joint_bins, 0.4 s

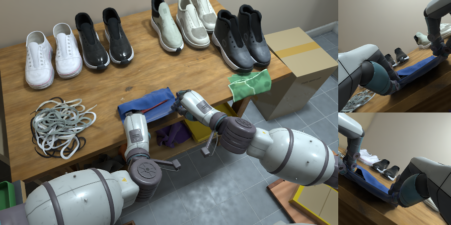R joints 14 27 -39 118 -38 -38 60, 581 -23 820, 61 17 -77, 76 15 64, 0, tips 20 49 154, 31 64 155, 6 63 154. L joints 71 53 -110 120 -42 -69 115, 579 133 813, 61 -13 -79, -78 11 -62, 0, tips 21 -49 154, 30 -64 155, 5 -60 154. Torso joints 520. Base. Camera 169 221 1495, 50 -25 -83, -43 -90 1

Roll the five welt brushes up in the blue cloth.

173 143 112 132 216 88 98 0 128 128 128 128 128 128 128 128 128 152 131 134 133 195 151 107 0 128 128 128 128 128 128 128 128 128 128 128 128 128
